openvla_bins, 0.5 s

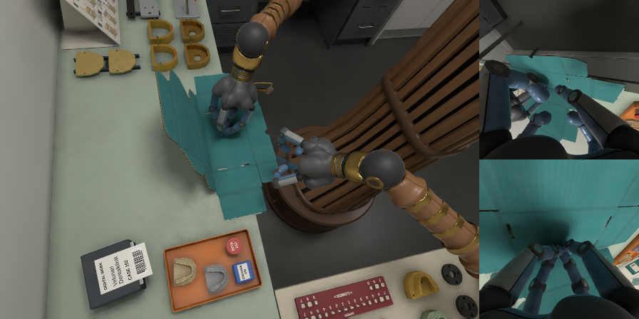R -49 -101 865, -29 70 65, -38 54 -75, 0, tips 0 -2 174, 13 3 180, -1 12 180, -13 0 180. L 118 0 782, -61 -7 79, 45 79 42, 15, tips 0 0 179, 35 0 132, 0 -34 132, -34 0 132. Base. Camera 1624, 12 -39 -91

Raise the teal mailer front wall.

121 116 142 124 173 89 0 128 128 128 128 128 128 128 128 128 128 128 128 136 81 200 145 108 41 20 128 128 128 128 128 128 128 128 128 128 128 128 128 128 128
